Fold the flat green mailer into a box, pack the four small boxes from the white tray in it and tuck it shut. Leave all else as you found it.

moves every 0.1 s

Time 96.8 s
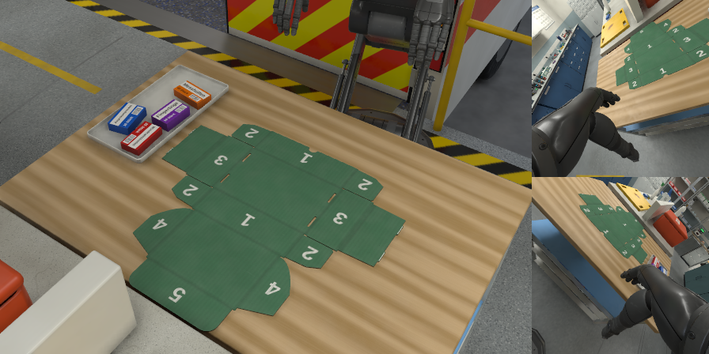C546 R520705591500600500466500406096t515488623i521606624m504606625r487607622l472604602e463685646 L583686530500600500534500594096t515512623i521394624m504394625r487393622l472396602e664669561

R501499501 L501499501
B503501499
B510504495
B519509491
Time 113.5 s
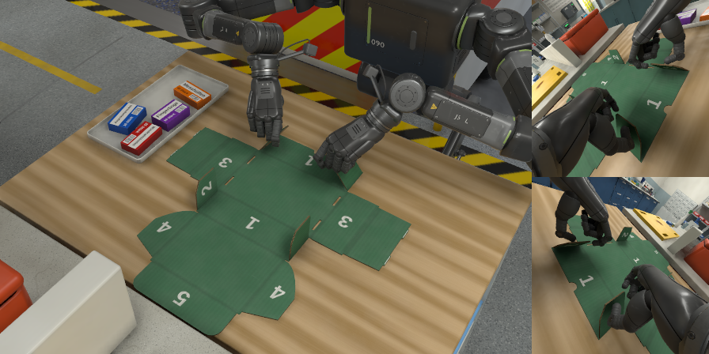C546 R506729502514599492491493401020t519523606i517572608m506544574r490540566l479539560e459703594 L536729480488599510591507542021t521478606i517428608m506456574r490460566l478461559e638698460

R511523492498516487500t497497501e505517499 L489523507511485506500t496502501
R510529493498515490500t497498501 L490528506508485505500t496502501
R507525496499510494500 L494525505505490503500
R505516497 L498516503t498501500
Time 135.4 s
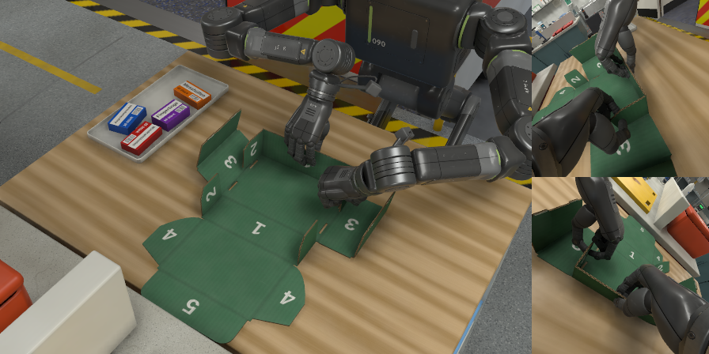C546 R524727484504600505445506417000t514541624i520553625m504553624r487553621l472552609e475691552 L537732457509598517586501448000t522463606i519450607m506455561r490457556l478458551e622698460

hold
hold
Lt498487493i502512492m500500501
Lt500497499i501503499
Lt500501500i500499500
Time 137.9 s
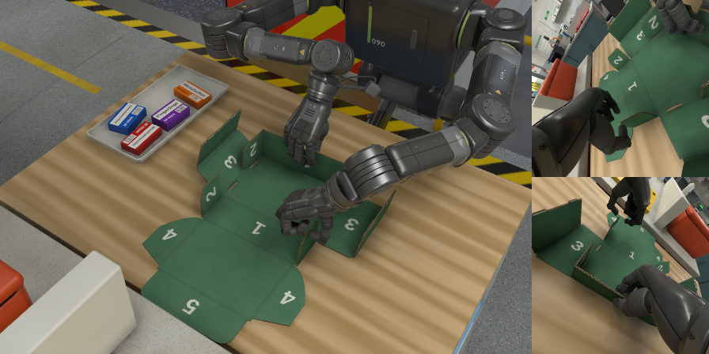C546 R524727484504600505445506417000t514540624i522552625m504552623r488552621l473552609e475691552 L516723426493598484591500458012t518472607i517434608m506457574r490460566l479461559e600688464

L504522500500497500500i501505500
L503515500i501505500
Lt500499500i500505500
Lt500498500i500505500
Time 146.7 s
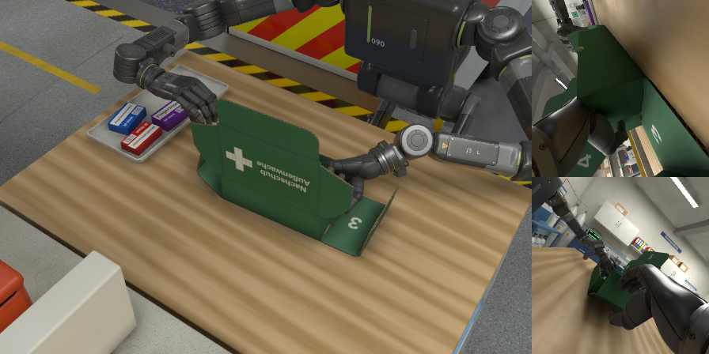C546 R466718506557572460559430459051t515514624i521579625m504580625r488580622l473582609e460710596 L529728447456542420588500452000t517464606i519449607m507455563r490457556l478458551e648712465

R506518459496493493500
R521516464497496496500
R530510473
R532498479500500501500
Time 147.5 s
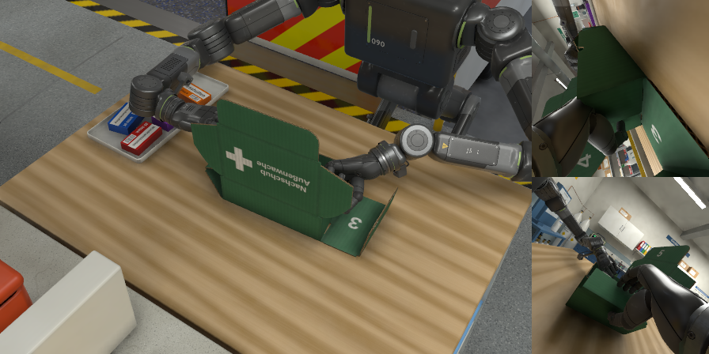C546 R483720485558574465563432462052t515513624i521579625m504580625r488580622l473582609e465712578 L529728447456542421588500452000t517464606i519449607m507455563r490457556l478458551e648712465

R524494486510500518500
R517500490511500518500
R511502494511500518500
R507503497509500515500t500502500
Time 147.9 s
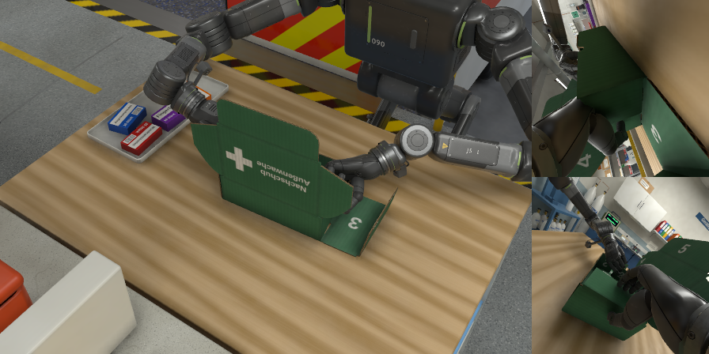C546 R489719481539589478577455454052t515512624i521579625m504580625r488580622l473582609e465704573 L529728447456542421588500452000t517464606i519449607m507455563r490457556l478458551e648712465

R503501499
Rt500503501
hold
hold
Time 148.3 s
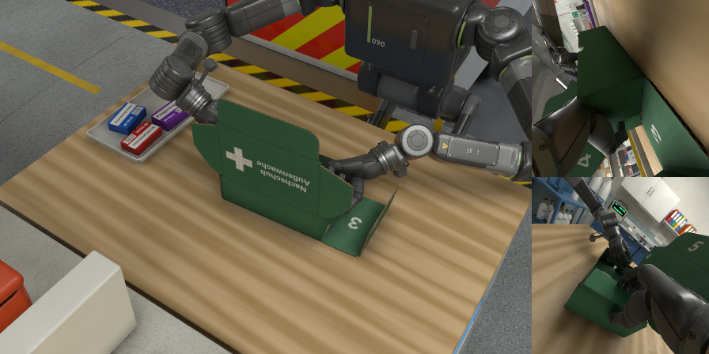C546 R489720481532593481580463453052t515513625i521579625m504580625r488580622l473582609e465702572 L529728447456542421588500452000t517464606i519449607m507455563r490457556l478458551e648712465

R501502500503500505500i500499500r500499500
R502506500506500511500t500500499i500495500m500495500r500495500l500496500
R502507500508500515500
R501508500507501515500i500495500m500501500r500495500l500496500
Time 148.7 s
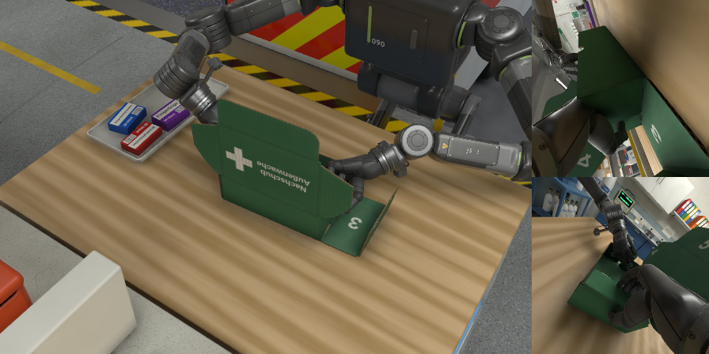C546 R489722481522597487583475451048t515513624i521576625m504576625r488577622l473579609e465699570 L529728447456542421588500452000t517464606i519449607m507455563r490457556l478458551e648712465

R500507500502501514500i500496500r500495500l500496500
R500507501496501513500i500499500r500495500l500496500
R499506502492501513500t500508500i500498500m500496500l500495500
R497507502491502513500e492499518
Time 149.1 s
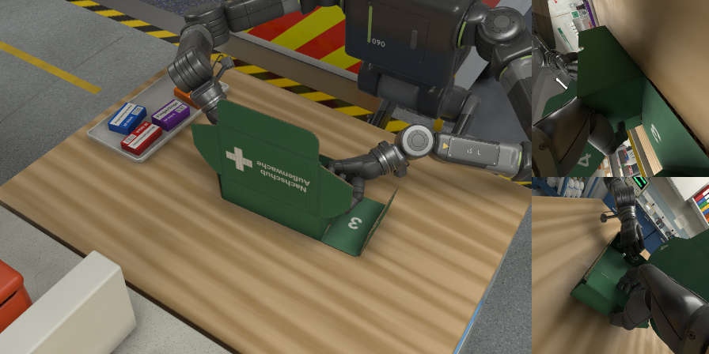C546 R489724481504599485586489450048t515514624i522575625m504579625r488571622l473575609e464697572 L529728447456542421588500452000t517464606i519449607m507455563r490457556l478458551e648712465

R496509501487503511500e492503522
R494507501483503509500
R494506502481502508500t500504500i499493500m500497500r500498500l500498500
R494506501480502508500t500504500r500497500l500497500 Lt504483490i504516487
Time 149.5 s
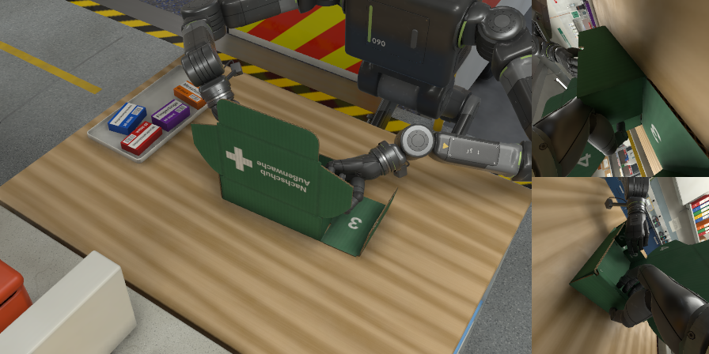C546 R487726481491594466585490449039t515521624i522575626m504574625r488570622l473572609e461700581 L529728447456542421588500452000t517464606i519449607m507455563r490457556l478458551e648712465

R494506500479503507500t500504499i499493499m500497500r500497500l500497500
R495505500482503504500t500504499i500493499m500496500r500496500l500496500
R496502501490502502500t500504499i500493499r500496500l500496500
Rm500497500
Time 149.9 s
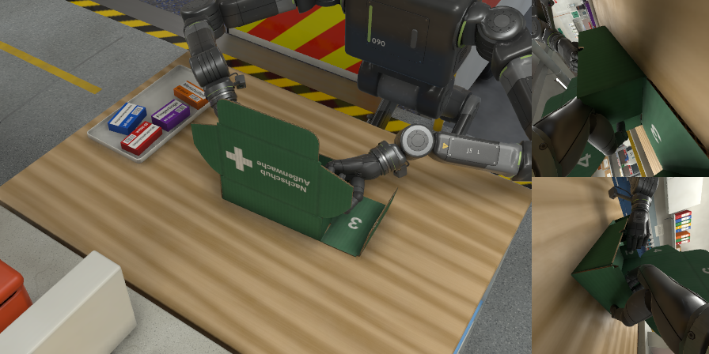C546 R485728480484583447585484449029t515526623i521570625m504570625r488566622l473568609e460705590 L529728447456542421588500452000t517464606i519450607m507455563r490457556l478458551e648712465

Rt500504500i500493499m500497500r500498500l500498500
R500499500t500505500i499492499r500498500l500498500 L500499500500500500500
Rt500506499i499492498m500497499l500498500
R500499501t500507498i499491498m500496499r500497500l500497500
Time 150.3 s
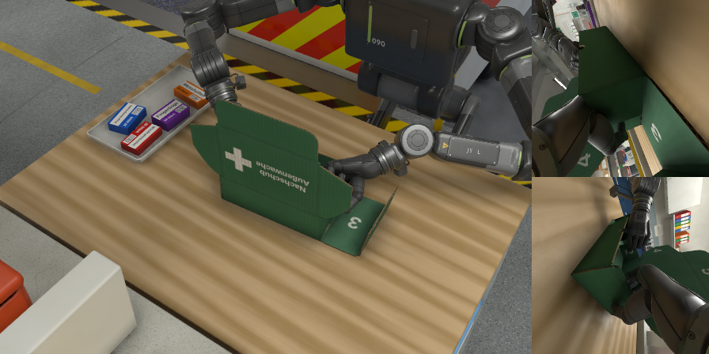C546 R485728479483583447585485449022t515530623i521566625m504567625r488563622l473565609e460705590 L529728447457544421588500452000t517464606i519450607m507455563r490457556l478458551e647711465

Rt501509498i500492498m500496499r500497500l500497500 L501500501
Rt501509498i500491499
Rt501510497i500491498m500497500
R500501500497500501500t502512497i500490498m500497500r500497499l500498500
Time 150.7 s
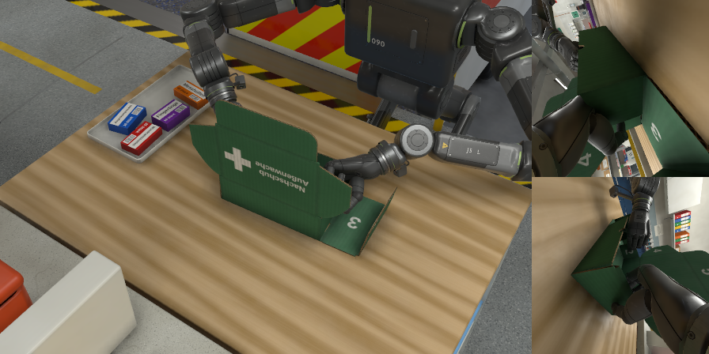C546 R485728480483583447585485449018t515531623i521565626m504564624r488561622l473562609e460705590 L529728447456543421588500452000t517464606i520450607m507455563r490457556l478458551e648711465

R498504500491501502500t502514496i500489497m500496499
R498507500487502502500t502515496i499488497m500496499l500498500
R497510500488502502500t502516495i499488497m500495499r500497499l500498500
R497513500492501502500t503517494i499487496
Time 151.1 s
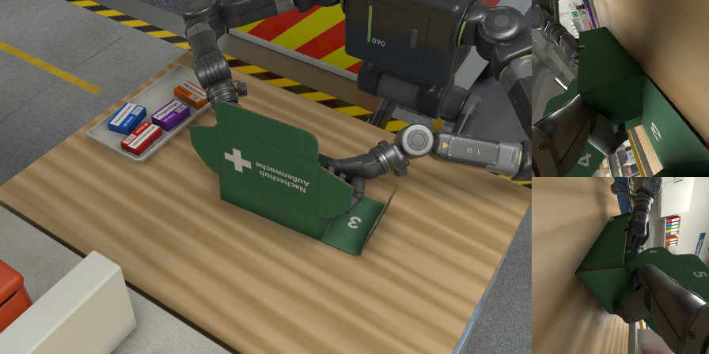C546 R485729479480575436584480450015t514533623i521563626m504563625r488561622l473560609e460708595 L529728447457543421588500452000t518464606i520450607m507455563r490457556l478458551e648711465

R497516500m501494498r500496498
R497518500t505517495i499487496r501495498l500498499
R498519499t506517494m501494497
R498518499t505518494i500488496m500495498r501497499
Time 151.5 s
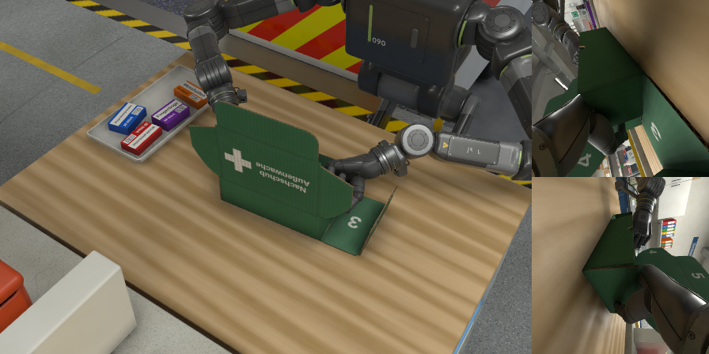C546 R484731479479571433585479451010t512535622i520559625m504561624r488561621l472561609e460710597 L529728447457543421588500452000t518464606i520450607m507455563r490457556l478458551e647711465

Rt505520493i500489496r500497499l501497499
R499513500
Rt506521492i499489495m500495498l501497500
Ri499488495
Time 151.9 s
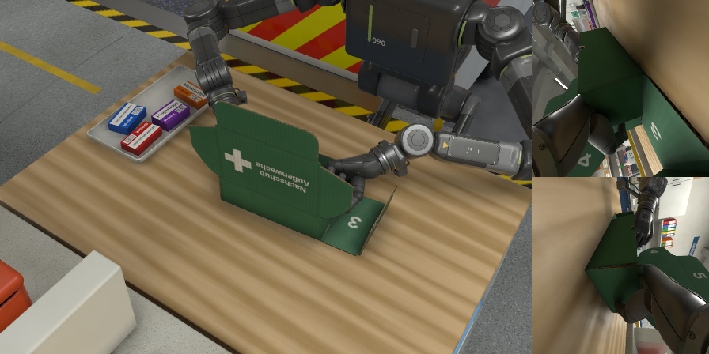C546 R484732479478571433584479451008t511536622i521558624m504560624r487561621l471562609e460710597 L529728447457543421588500452000t518464606i520450607m507455563r490457556l478458551e647711465

Rt507522491r500496499
R500514499t507523490i500488495
R500517499t507519493i500490496m501496499l501496499
R500520499t506516495i500491497m501497499r501497499
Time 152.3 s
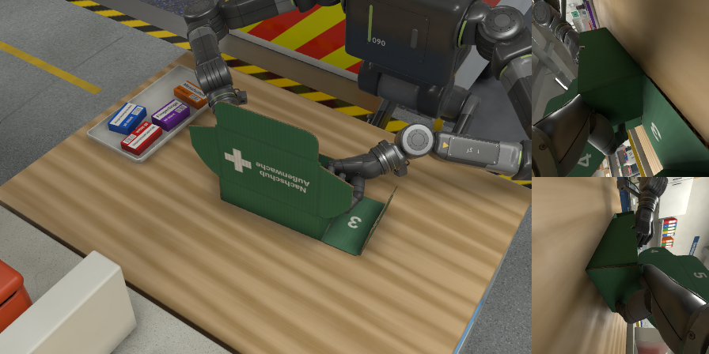C546 R484732479478571433584479450007t510537621i521557624m504559623r487561621l471563610e460710597 L529728447457543421588500452000t518464606i520450607m507455563r490457556l478458551e647711465

R500523499t506514496i500493498
R500526499t506512496i500494498m500498499
R500527499t507512497i500496499m500499500
Rt507511497i500498499r500499500
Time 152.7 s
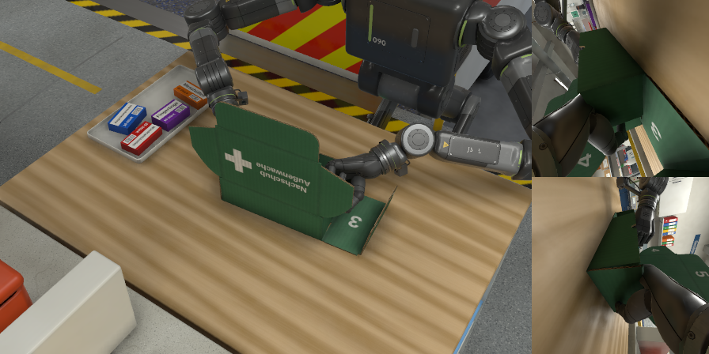C546 R484733479479573435584479449005t509535622i521554623m505558623r488560621l471563610e461711596 L530728447457543421588500452000t518464606i519450607m507455563r490457556l478458551e647711465

R499525500t507511497
Rt507511497i500499499m500501500
R499523499
Rt507510497
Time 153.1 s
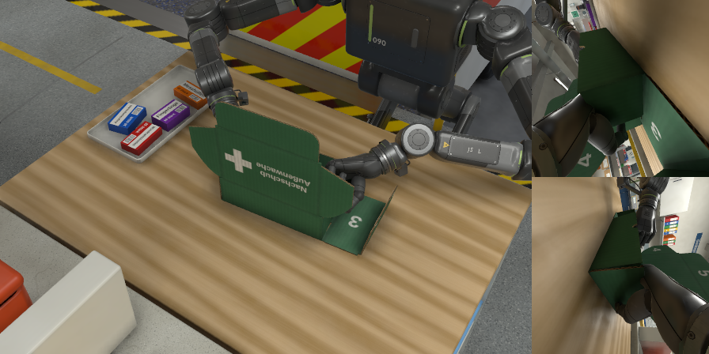C546 R484734479479574436583479449006t509535622i521554623m505558623r488560621l471562610e461711596 L530728447457543421588500452000t518464606i520450607m507455563r490457556l478458551e647712465

R499520499499499502500t507517495i499496499m500498500r500498499 L498499499t503489494i503511492
R500513499502499507500t509529487i499489496m500495498r500496499 L498496498t501497499i501503498
R501508498504498510500t510532484i499487494m500494497l502496499 L498492498501500499500t500501500i500499500
R501507498502499508500t510534483i499484493m500492497 L499488497507500496500t500502500i500498500
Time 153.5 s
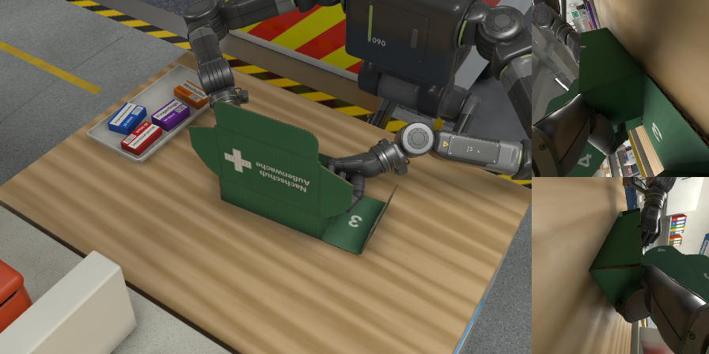C546 R484734479475575439585487449004t510537622i521554623m504557623r488559621l472561609e460709594 L529727447457543421588500452000t518464606i520450607m507455563r490457556l478458551e647711465

Rr500496499 L500485498513500493500t499503500i499497500
Ri500483492l500498500 L504483501517500491500t500503500
Ri502482492m500492497r501496498 L507482504518500491500t500506500i499491500m500501503r500501502l500501501
Rr501495498 L509481504518500491500t499510500i498486501m500503504r500504503l501503503
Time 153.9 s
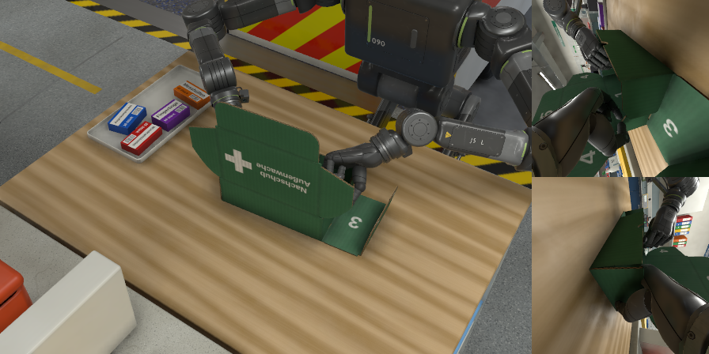C546 R484734479473575439585489449003t511537622i520554624m504557623r487559621l472560610e460709594 L530722448462562431588500452003t518468606i519445607m507455563r490457556l478458551e645701462

Rl500497499 L509480504518500490500t499509501i498486501m500501506r500501505l500501504
Ri496484492r500497499 L508480504517501490500t500504500m500500506r500501504l500501503
L509482503517500490500m500499506r500498505l500501506
L513486499518500491500t500499499m500500505r500501505
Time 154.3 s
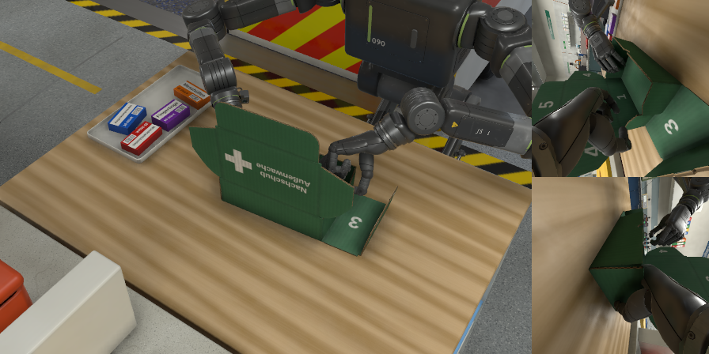C546 R484734479473574438585489449003t512536622i529552623m504556623r488558621l472560609e460709594 L534715449471580447588500452017t517476607i517432608m507457571r490459561l478461556e643693460

L517491496518499491500r500501504
L519494493518498491500
Rt508534482i491484492r500496499l500498500 L519495493518498490500r500500501e498491499
Ri491483491 L519494493518499490500e497491499
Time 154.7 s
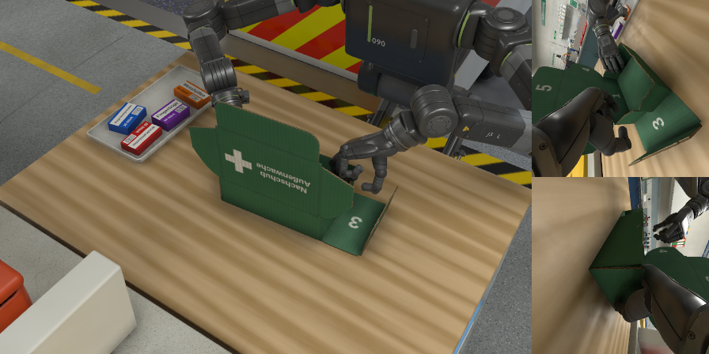C546 R484734479473574438585489449003t512536622i528553624m504556624r488558621l472560609e460709594 L541713448483593468589501454016t517475606i517431608m507457574r490460565l478461559e643690460

L519495493517499491500
Ri493482490l501497499 L520499491518499494500
L522506488518499497500
L524512486519499499500
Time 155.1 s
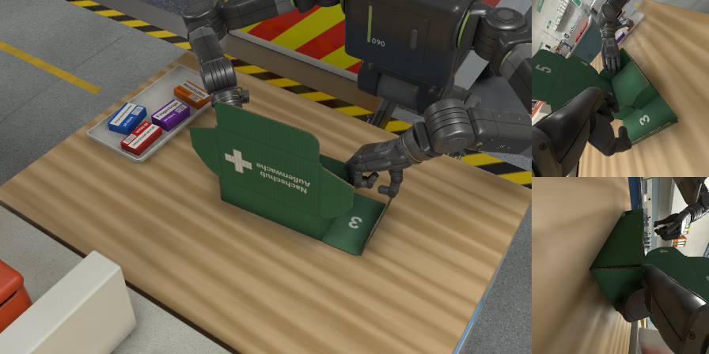C546 R484734479473574439585489449003t511537622i522554624m504556624r487558621l472560609e460709594 L549713446491599491589504455016t517475606i517431608m507457574r490460566l478461559e643689460

Ri497482491m501492496r501495498 L522513487517499500500
L513509492511499501500
hold
hold
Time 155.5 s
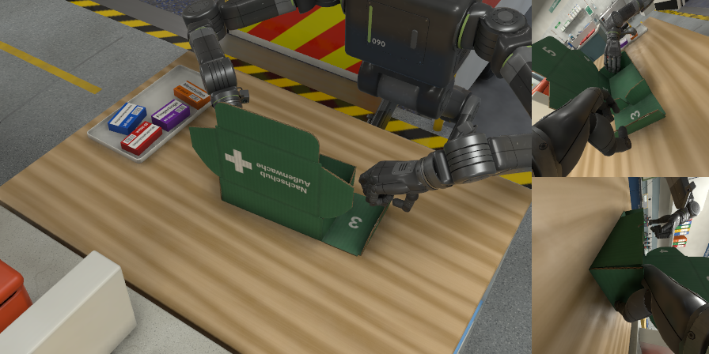C546 R484734479473574439585489449003t511537622i523554624m504556624r488558621l472560609e460709594 L555717442490599507589512457016t517475606i517431608m507457574r490460566l478461559e645693460

L500499501
Lt500499500i500501500
L501505501t501495500i501505500
L501513501499499499500
L501519502t500496500i500505500
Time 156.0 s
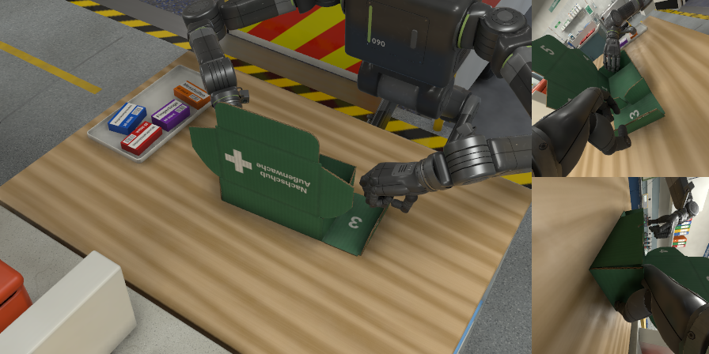C546 R484734479473574439585489449003t511537622i523554624m504556624r488558621l472560609e460709594 L555719443491599506590511457011t518472606i518435608m507457574r490460566l478461559e645694461

L501520502499499500500i500505500
L501520503499499501500t500499500i501505500e507506502
L501520502t500498500i501505500
L501514502499499500500t500497500i501505500
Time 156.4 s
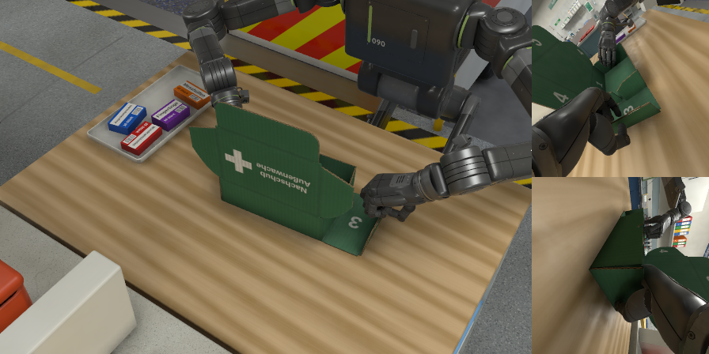C546 R484734479473574439585489449003t511537622i523554624m504556624r488558621l472560609e460709594 L555727443490599505590511458006t518469606i519441608m507457574r490460566l478461559e648696461

Rt509534482i497481490r501496499l501498500 Lt500496500i500505500
L500501501t500496500i500505500
Lt500501500i500505500
Ri500483492 Lt501498498i501503498
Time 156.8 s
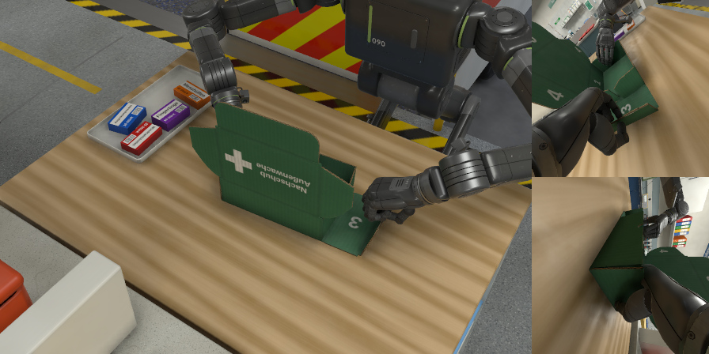C546 R484734479473574439585489449003t511537622i519554624m504556624r488558622l472560610e460709594 L555729443490599504591510459000t517467607i519447608m507457574r490460565l478461559e648697462

Lt501490495i502508494m500500498r500500498l501499498
Lt502482490i503513489m500500497r500500497l501499497
Ri503485494m500491496l500497499 L500499500t503479487i503515488m500500497r500500497
L497493501499500496500m500500497r500500497l501500498
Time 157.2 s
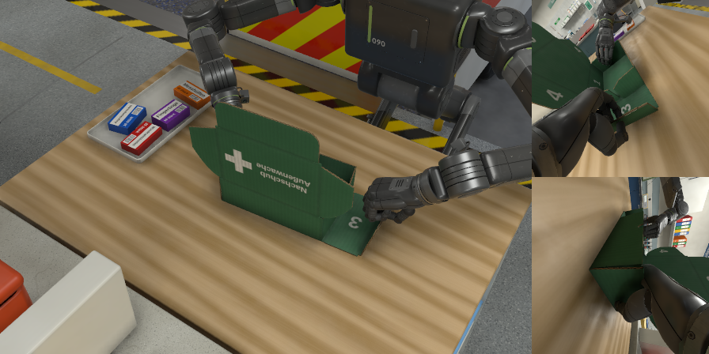C546 R484734479473574439585489449003t511537622i517554624m504556624r488558622l472560610e460709594 L555729444490599504590510459000t518464605i520450605m507456572r490460563l479460557e648697462

Ri503484493 L493486503496500490500t503478487i503517488m500500497r500500497l500500498
L487475506495499490500m500500497l500500498
Rt508534482i500482491m501491495l500498500 L482467509497499494500m500500497r500500497l500500498
Ri496480490l499498500 L477463513
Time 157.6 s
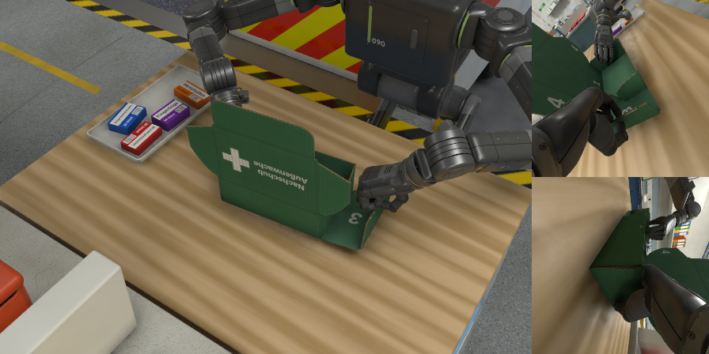C546 R484734479473574438585489449003t512537622i523554624m504556624r488557621l472559609e460709594 L552722445501600500591499459000t517465606i520451607m506454571r490460560l479460554e641692460

L472465517t504477485i504516486m500500497r500499497l500499498
Ri501483492r500497499l500498500 L466474520498500496500t504476482m500500497l500499498e466480498
Rl501497499 L462483522496500490500t504476483m500500497e455476500
L461492523494500485500t504477483m500500497r499499499l500499499e447475503
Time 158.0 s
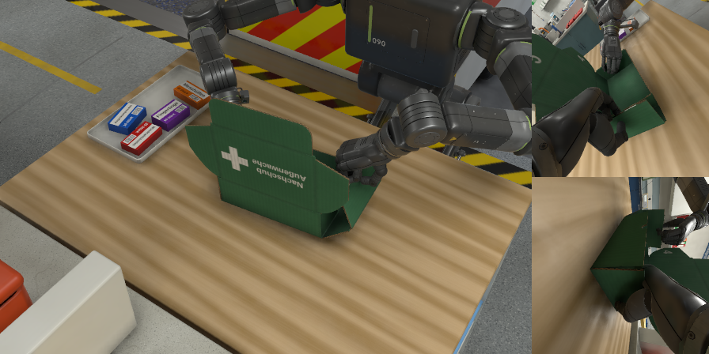C546 R484734479473574439585489449003t510536622i517554624m504555623r488557621l471558610e460709594 L541711451507600497591492459000t517465607i519450608m507454567r490459557l478459552e629684459

L463501522493500483500e443479506
R500506500499499500500 L473504516494501487500t504477484i504517484m500500498l500499499
L486503508497501493500m500500498r500499499
L502500499501500502500
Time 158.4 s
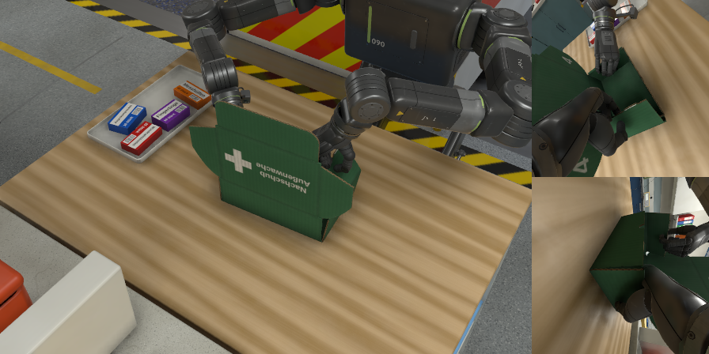C546 R484734479472575440585490448003t510536622i517554624m504555623r488557621l472558609e460709593 L531711457525596489588473461000t517464607i520450607m507454564r490458556l478458551e612678461

L513499493504500508500
L519498490505501512500
L520497490506501513500
Rt509535481i503484492m501492496r500497499l500497499 L515498492505501510500
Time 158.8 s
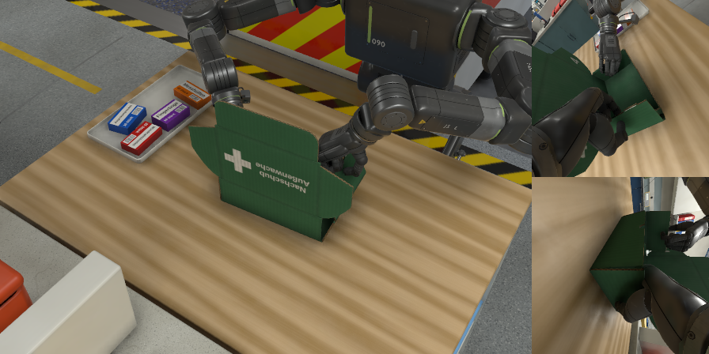C546 R484734479471575440585491448003t510536622i517554624m504555623r488557621l472558609e460709593 L536710454513599494590486459000t517464607i520450607m507454563r490457556l478458551e622681459

L508499496503500505500
hold
hold
L500500501500501500500t503482489i503514488
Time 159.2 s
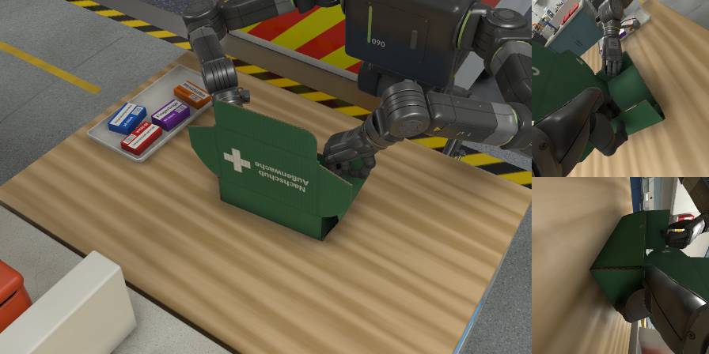C546 R484734479472574439585490448003t510536622i518554624m504555623r488557621l471558609e460709594 L538710453509600496591490459000t517464607i520450607m507454563r490457556l478458551e625683459

Ri502483492l499497500 Lt501493496i501506496
Lt500501500i500500501
L500498500501500501500i500499500
L506490498503500506500t500502499i500498500
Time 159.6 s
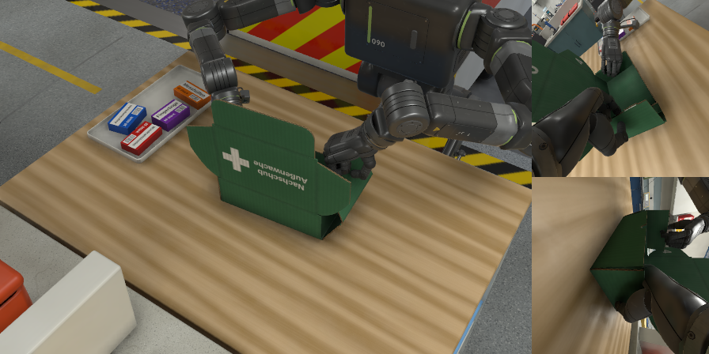C546 R484734479472574439585490448003t510536622i517554624m504555623r488557621l471558610e460709594 L538710453509600496591491459000t517466607i520449608m507454563r490457556l478458551e625683459

L512481494505501512500t500502499i500498499
L520479490507502516500t500505500i499495500m500500501r500500501l500500501
L524485487508502516500t500509500i498487500m500501505r500500503l500502504e532512502
L528494484508502516500t500512501i498483500m500502507r500501504l500501503e535515503
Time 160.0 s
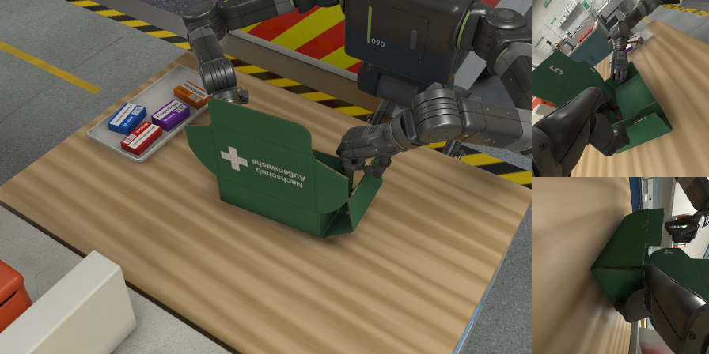C546 R484734479473574439585490449003t510536622i517554624m504555623r488557621l471557610e460709594 L543704450491599504590510457008t517471607i519443608m507455565r490458557l478459552e635686459

L530501483508502516500t500511501i498484500m500502508r500502507l501502505
L532506482508502516500t500505500r500501504l501500503
Rt508534482i503482491l499499500 L531505484508502515500t500500499i499496500m500500504r500499504l500500503
L521503489505501510500r500500502l500500502
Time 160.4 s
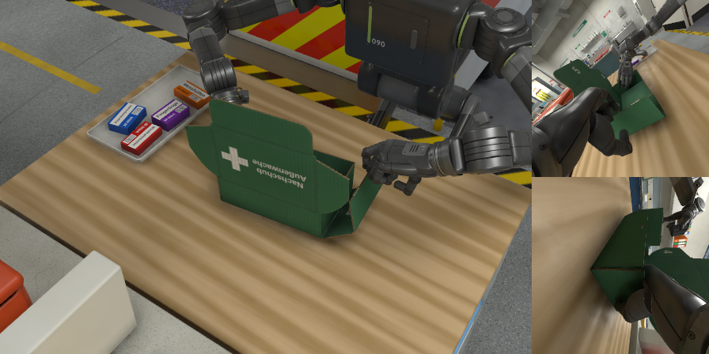C546 R484734479473574439585490449003t510536622i517554624m504555623r488557621l471557610e460709594 L554704444471594515584533457024t517480607i517427608m507457573r490459563l478460557e648694461

Lr500500502
hold
Lr500501501l501500501
Lr500501501
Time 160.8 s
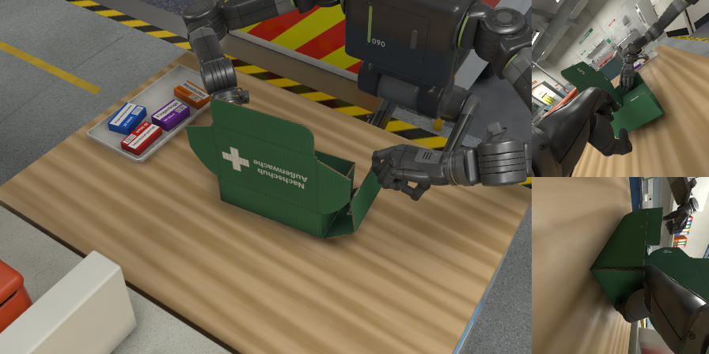C546 R484734479472574439585490449003t510536622i519554624m505555623r488557621l470558610e460709594 L556705442467593517583537458022t517479606i517427608m507456574r490459565l478460558e650695462

Lt500500501i500499502m500500501
Lt501505509i500492511m499499512r500500503l500501501
Lt503516516i501480517m498486535r499498527l501503514
Lt501527516i503474514m498463547r496473551l499492538
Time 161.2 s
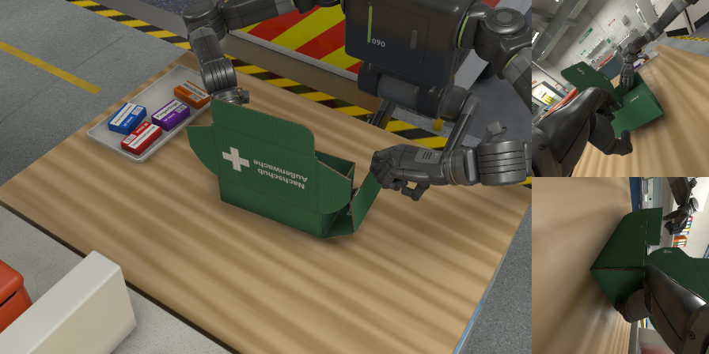C546 R484734479472574439585490449003t510536622i519554624m505555623r488557621l470558610e460709594 L556705442467593517583537458033t518485615i516418619m506455589r490461572l479462562e650695462

Lt497528508i504480506m498443537r496448552l495459547
Lt497518501i504491500m499457517r498437528l491439531
Rt507534482m500493497r499498499l500498499 Lt497508499i502495499m500475502r501463508l494448508
Lm500488499r501482498l499473494
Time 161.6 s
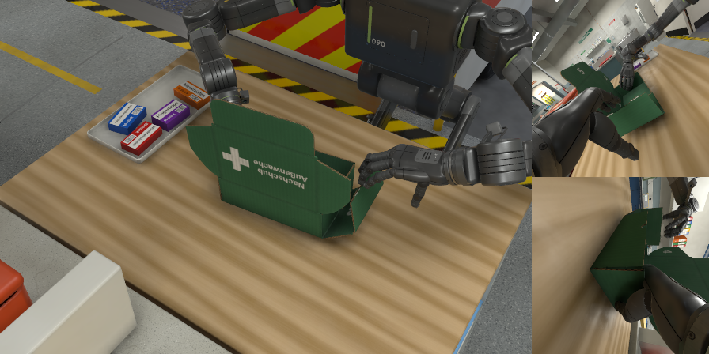C546 R484734479472574439585490449003t510536622i519554624m504556623r488557621l471558610e460709594 L556705442467593517583537458096t516512623i521399626m504402626r487401623l472408608e650695462

Lr500492498l500488494
L501499500t500497501i500502500m500505500r500499498l500503502
R501507500500499501500 L504500499502501503500t500492501i500508500m500513500r500507499l500509504
R501507500500499502500 L507501497504501507500t500486501i500510500r500512500l500511504
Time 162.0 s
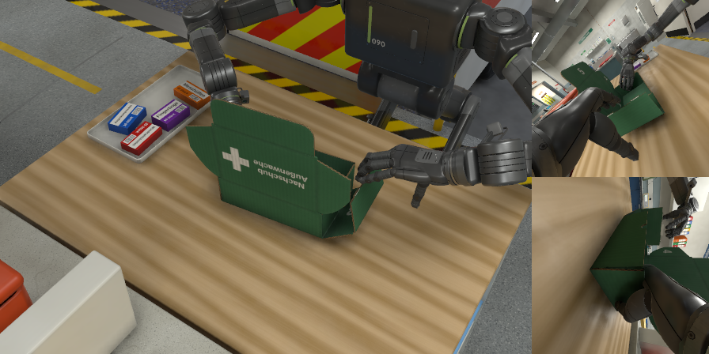C546 R484734479472574439585490449003t510537622i519554624m504556623r487557621l471558610e460709594 L557705442466592517582538457093t515509624i521401626m504402625r487399621l472405607e650696462

R502507500501500503500 L509502495505501509500t500486500i500508499m500512500r500513500l500509502
R502507500501500503500 L510503494505501509500t500488500i500509499m500512500r500513500l500506501
R501507500501499503500e500497498 L510502495505501509500t500488500i500512500m500511500r500512500l500505500
R501507500501499503500 L510502496505501509500t500493500i500511500m500505500r500505500l500504500
